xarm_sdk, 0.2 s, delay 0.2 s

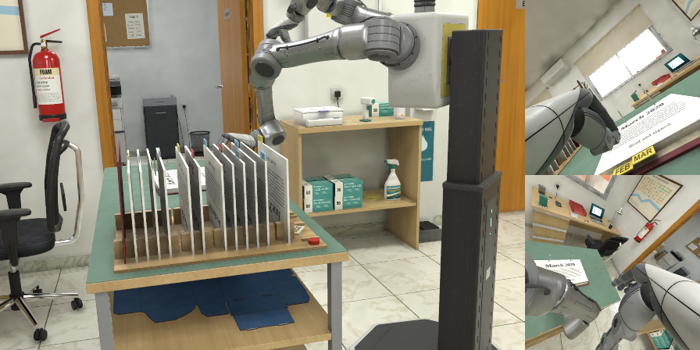R 557 74 1283, 0 0 -100, 100 0 0, 104, tips 9 -10 133, 25 112 135, 7 113 135, -11 113 131. L 718 248 934, 39 54 -75, -41 -63 -66, 0, tips 18 -44 132, 18 -55 132, 7 -47 76, -11 -43 69. Base. Camera -583 1764 1333, 57 -79 -23, -81 -58 -3
right.set_servo_cartesian([557.0, 74.3, 1283.5, -179.9, 0.0, 90.0])
right.set_gripper_position(850)
right.move_thumb(8.8, -10.0, 133.1)
right.move_index(24.9, 112.2, 134.9)
right.move_middle(6.5, 112.7, 135.3)
right.move_ring(-11.4, 113.1, 131.3)
left.set_servo_cartesian([717.7, 248.3, 933.5, -138.5, -1.4, -34.1])
left.set_gripper_position(0)
left.move_thumb(17.8, -44.5, 131.6)
left.move_index(18.4, -55.1, 132.5)
left.move_middle(7.0, -47.2, 76.2)
left.move_ring(-10.7, -43.3, 68.5)
base.move(0.0, 0.0, 0.0)

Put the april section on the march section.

right.set_servo_cartesian([557.3, 75.8, 1283.3, -179.9, 0.0, 90.0])
left.set_servo_cartesian([693.0, 335.6, 985.1, -148.7, -2.1, -27.9])
left.set_gripper_position(9)
left.move_thumb(16.0, -37.7, 134.4)
left.move_index(16.7, -63.7, 136.3)
left.move_middle(7.0, -47.0, 80.2)
left.move_ring(-10.7, -43.5, 71.9)
